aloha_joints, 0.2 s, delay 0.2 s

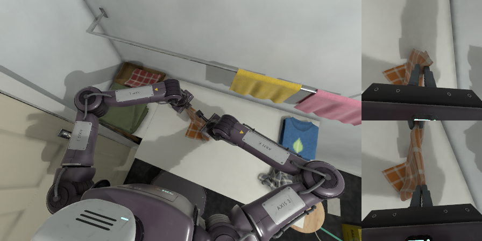R joints 92 52 -105 120 -57 -24 89, 489 -138 164, 42 17 -89, 82 -49 30, 3. L joints 93 14 -102 82 -68 -10 38, 567 -5 166, 29 -9 -95, 82 -48 30, 10. Torso joints 780. Base. Camera 215 -129 988, 29 16 -94, 23 -97 -9
[1.623, 0.241, -1.780, 1.435, -1.189, -0.171, 0.667, 0.09, 1.614, 0.907, -1.835, 2.090, -1.000, -0.417, 1.555, 0.03, 0.780, 0.000, 0.000, 0.000]

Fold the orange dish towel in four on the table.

[1.624, 0.239, -1.780, 1.432, -1.192, -0.168, 0.666, 0.21, 1.614, 0.907, -1.835, 2.090, -1.000, -0.417, 1.555, 0.05, 0.780, 0.000, 0.000, 0.000]
